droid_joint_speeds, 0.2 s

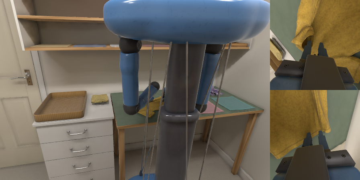R joints -11 -4 107 3 -68 -95, 525 -120 42, 55 15 -82, 79 22 57, 24. L joints -38 -3 107 -30 -92 -22, 441 79 42, 44 30 -85, -70 -48 -53, 24. Torso joints 693. Base. Camera -725 264 620, 93 -9 -36, -9 -100 2

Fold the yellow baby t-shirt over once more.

[0.02, -0.12, 0.35, 0.01, -0.24, -0.01, 0.75, -0.15, -0.02, 0.24, -0.04, -0.27, 0.01, 0.74, 0.000, 0.000, 0.000, 0.00]
